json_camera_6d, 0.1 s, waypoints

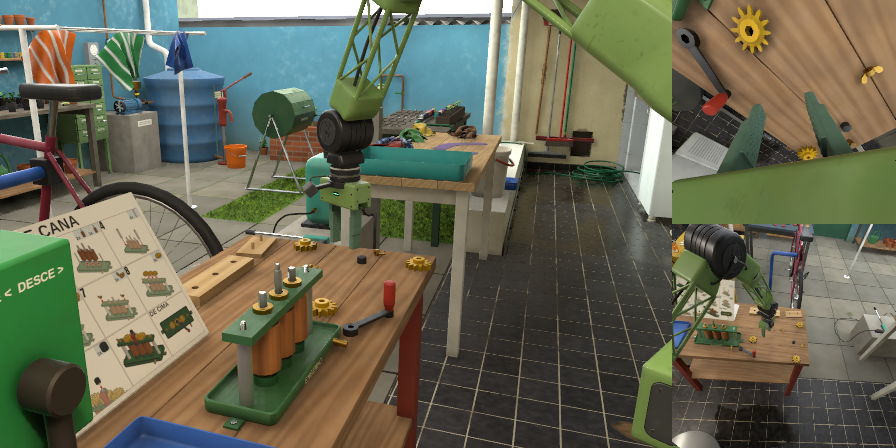R 19 42 1256, 0 96 28, -64 -22 74, 52. Base. Camera 524, 0 -96 -29
{"arm": {"position": [0.019, 0.042, 1.256], "rotation": [-0.767, 0.183, -0.614, -0.641, -0.217, 0.736], "gripper": 0.052}, "base": [0.000, 0.000, 0.000]}

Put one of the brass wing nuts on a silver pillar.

{"arm": {"position": [0.030, 0.042, 1.286], "rotation": [-0.780, 0.177, -0.600, -0.625, -0.227, 0.746], "gripper": 0.052}, "base": [0.000, 0.000, -0.001]}
